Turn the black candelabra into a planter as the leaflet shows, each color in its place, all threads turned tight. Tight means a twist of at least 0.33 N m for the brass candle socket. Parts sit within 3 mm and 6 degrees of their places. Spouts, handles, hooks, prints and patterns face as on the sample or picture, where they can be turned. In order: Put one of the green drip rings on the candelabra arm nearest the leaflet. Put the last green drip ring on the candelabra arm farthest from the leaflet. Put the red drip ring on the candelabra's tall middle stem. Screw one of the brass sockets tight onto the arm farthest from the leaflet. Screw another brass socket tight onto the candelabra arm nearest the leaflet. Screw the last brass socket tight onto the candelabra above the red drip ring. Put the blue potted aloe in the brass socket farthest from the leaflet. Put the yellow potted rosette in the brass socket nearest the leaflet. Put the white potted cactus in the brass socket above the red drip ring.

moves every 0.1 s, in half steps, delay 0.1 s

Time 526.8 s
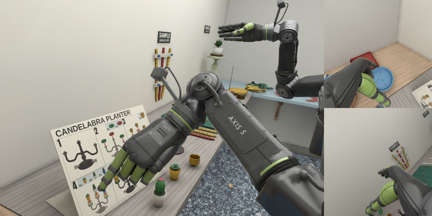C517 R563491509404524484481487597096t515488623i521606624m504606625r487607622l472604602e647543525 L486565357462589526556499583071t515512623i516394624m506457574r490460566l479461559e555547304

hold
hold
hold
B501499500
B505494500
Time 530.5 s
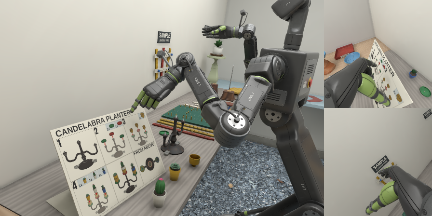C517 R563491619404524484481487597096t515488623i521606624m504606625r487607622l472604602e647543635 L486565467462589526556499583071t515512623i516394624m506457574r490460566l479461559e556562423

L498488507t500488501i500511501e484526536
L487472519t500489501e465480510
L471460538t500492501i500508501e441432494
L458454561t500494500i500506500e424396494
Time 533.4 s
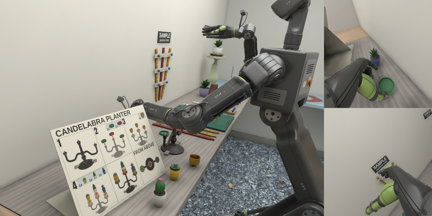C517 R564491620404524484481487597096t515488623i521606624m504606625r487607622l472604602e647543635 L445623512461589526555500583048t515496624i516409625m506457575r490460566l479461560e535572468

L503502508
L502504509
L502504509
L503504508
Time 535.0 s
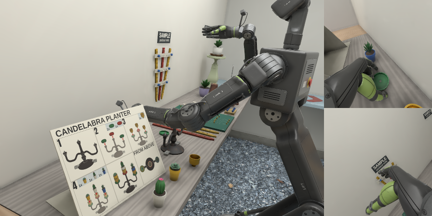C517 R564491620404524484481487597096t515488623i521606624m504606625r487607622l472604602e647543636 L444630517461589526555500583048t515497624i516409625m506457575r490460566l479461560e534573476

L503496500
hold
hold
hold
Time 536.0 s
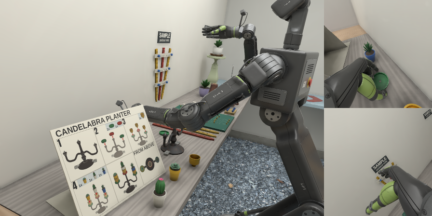C517 R563491620404524484481487597096t515488623i521606624m504606625r487607622l472604602e647543635 L444630517461589526555500583040t515492624i516415625m506457575r490460566l479461560e534573476

Lt500495500i500506500
hold
Lt500497500i500505500
Li500503500m500500499l500500499
Lt500492500i500508500m500500497r500499498l500500498
Lt501486499i501513499r500500497l501500497
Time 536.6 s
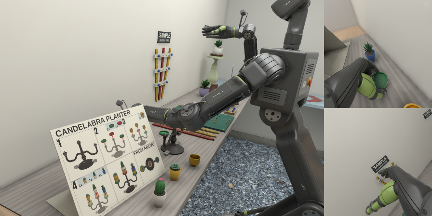C517 R563491620404524484481487597096t515488623i521606624m504606625r487607622l472604602e647543635 L444630517461589526555500583034t515488624i515421625m506457574r490460566l479461560e534573476

Li501513498m500500497
Lt501484498i501515498m500500497r500500497l501499497
Lm500500497r500500497
Lm500500497l500500498
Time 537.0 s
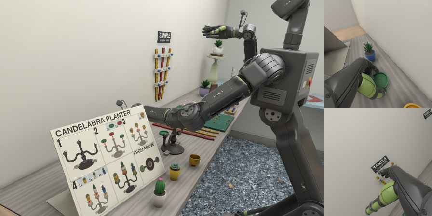C517 R564491620404524484481487597096t515488623i521606624m504606625r487607622l472604602e647543635 L444630517461589526555500583032t515487625i515423625m506457571r490460563l479461557e534573476

Lm500500497r500500497l500500498
L503494500
L507476500t500485498i502516498m500500497r500500497l500499498
L517458503
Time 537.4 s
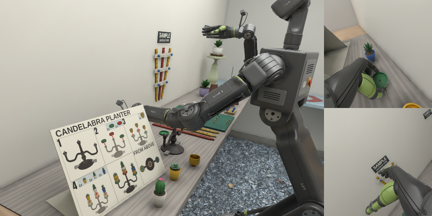C517 R563491620404524484481487597096t515488623i521606624m504606625r487607622l472604602e647543635 L444629517461589526555500583032t515486624i515422625m506457567r491460559l479460554e534573476

L543444508500504500500m500500497r499499498l500499498
L573438516502510499500
L589434517500518500500
L593434519500526500500m500498499r500499499l500499499e513496433
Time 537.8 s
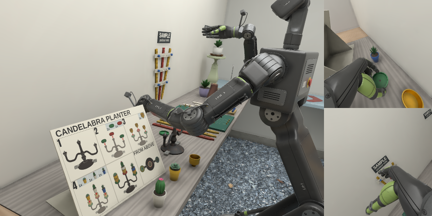C517 R563491620404524484481487597096t515488623i521606624m504606625r487607622l472604602e647543635 L455617519463588528559500581032t515487624i516422626m506457564r490459557l478459552e536573468

L593438519500530500500e510488436
L593440519500532500500e509484441
L596440519499534498500r500498499e508482447
L596442516499536498500e506478451
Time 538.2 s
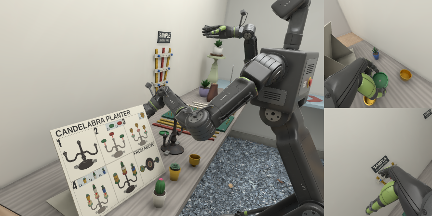C517 R564491620404524484481487597096t515488623i521606624m504606625r487607622l472604602e648543635 L475604523469588535575500566033t515487624i516422626m506455563r490458556l478458551e539572454

L597446511500536497500e507474448
L596450496502536499500e508464440
L583466464500534500500e514438411
L568480438500532500500
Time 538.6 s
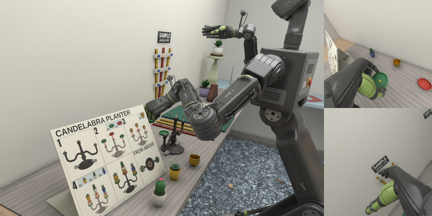C517 R564491620404524484481487597096t515488623i521606624m504606625r487607622l472604602e648543635 L495593523479588542589500545033t515487624i516422626m506455563r490457556l478458551e541566442

L548490440502526499500
L529494459500518500500
L518496470500512500500e494394468
L512496472500510500500e475352486
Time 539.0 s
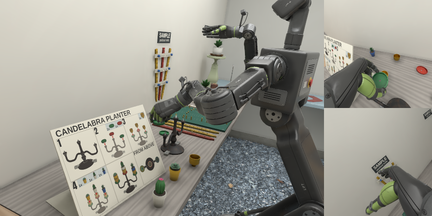C517 R564490619404524484481487597096t515488623i521606624m504606625r487607622l472604602e647543635 L504592512485588545595501530033t515487624i516422626m506455563r490457556l478458551e544545423

L514498472500510500500e463320517
L518498474500510500500e467334539
L518496464500510500500e490368534
L520498446500512500500
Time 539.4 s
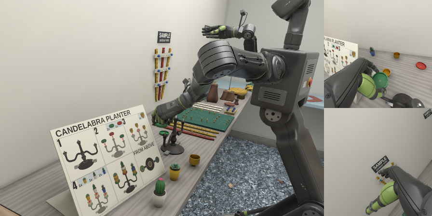C517 R563491620404524484481487597096t515488623i521606624m504606625r487607622l472604602e647543635 L507592506489588546598500522033t515487624i516422626m506455563r490457556l478458551e538512424

L520498433500514500500
L523500433500514500500
L521502440500512500500
L515502457500508500500e528480484
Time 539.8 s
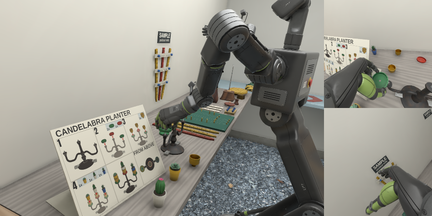C517 R564491620404524484481487597096t515488623i521606624m504606625r487607622l472604602e647543636 L512593493494588547599500512033t515487624i516422626m506455563r490457556l478458551e543492427

L509500478497504500500e516494488
Le504500495
hold
hold
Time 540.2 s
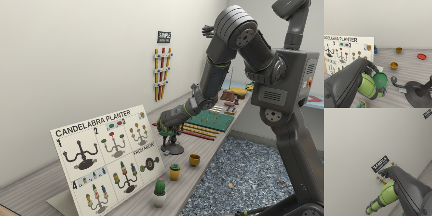C517 R563491620404524484481487597096t515488623i521606624m504606625r487607622l472604602e647543635 L513593489496588546600500509033t515487624i516422626m506455563r490457556l478458551e547490424

L501500514
L500500530e495534486
L499504546e492560479
L499506553e485572483
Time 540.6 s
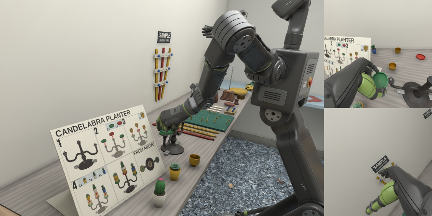C517 R563491620404524484481487597096t515488623i521606624m504606625r487607622l472604602e648543635 L513594493496589546600500509033t515487624i516422626m506455563r490457556l478458551e546493423

L500510544
L500512530
L502508516
hold
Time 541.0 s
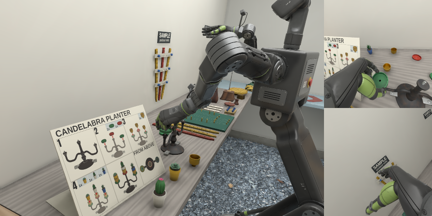C517 R563491620404524484481487597096t515488623i521606624m504606625r487607622l472604602e647543635 L512596502496588546600500509033t515487624i516422626m506455563r490457556l478458551e543507421

L503496500
hold
hold
L503502500
L503506500
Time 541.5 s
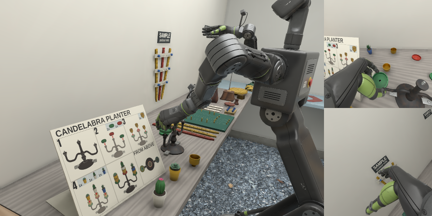C517 R564491620404524484481487597096t515488623i521606624m504606625r487607622l472604602e647543635 L512596502496588547600500509033t515487624i516422626m506455563r490457556l478458551e542508421

L503508500
L502508499
L503508500
L503508500
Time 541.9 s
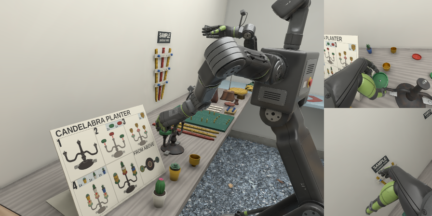C517 R563491620404524484481487597096t515488623i521606624m504606625r487607622l472604602e647543635 L512598502496588547600500509033t515487624i516422626m506455563r490457556l478458551e542510421

L503508500
L502508499t502485498i501515497
L502508499
L503506500
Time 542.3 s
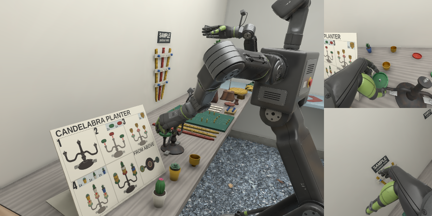C517 R563491620404524484481487597096t515488623i521606624m504606625r487607622l472604602e647543635 L512600502496588547600500509033t515487624i516422626m506455563r490457556l478458551e542512421

L503506500
L503496500
hold
hold
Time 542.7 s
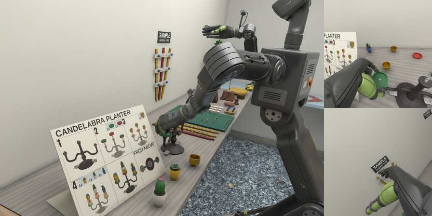C517 R564491620404524484481487597096t515488623i521606624m504606625r487607622l472604602e647543635 L512601502496588547600500509033t517487624i515423625m506455563r490457556l478458551e542513421

Lt499485498
hold
hold
Lt500492499i501507499
